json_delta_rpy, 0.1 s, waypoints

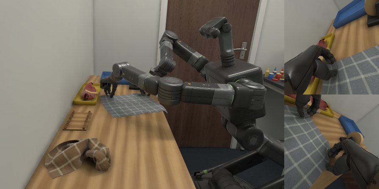R 473 -197 821, 4 -5 -100, 70 -71 7, 24, tips 15 27 124, 24 66 125, 6 66 125, -10 40 66, -22 39 59. L 680 -163 822, 11 -17 -98, -51 83 -20, 24, tips 15 -27 125, 24 -66 125, 6 -66 125, -10 -40 66, -22 -39 60. Base. Camera 627 1052 1231, -10 -94 -32, -99 9 6

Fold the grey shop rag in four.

{"right": {"position": {"x": 0.4, "y": 0.8, "z": 0.4}, "grip": 0.26, "thumb": {"thumb_x": 0.3, "thumb_y": -0.7, "thumb_z": 0.7}, "index": {"index_x": -0.1, "index_y": 0.6, "index_z": 0.1}, "middle": {"middle_x": 0.3, "middle_y": 0.6, "middle_z": 0.4}, "ring": {"ring_x": -0.1, "ring_y": -0.5, "ring_z": -1.0}, "little": {"little_x": 0.2, "little_y": 0.0, "little_z": 0.1}}, "left": {"grip": 0.26, "thumb": {"thumb_x": -0.1, "thumb_y": 0.5, "thumb_z": 0.3}, "index": {"index_x": 0.2, "index_y": 0.2, "index_z": 0.0}, "middle": {"middle_x": 0.0, "middle_y": 0.1, "middle_z": 0.0}, "ring": {"ring_x": -0.2, "ring_y": -0.1, "ring_z": -0.8}, "little": {"little_x": 0.3, "little_y": 0.0, "little_z": 0.2}}, "base": {"forward": 0.0, "left": 0.7, "turn_left": 0.0}}
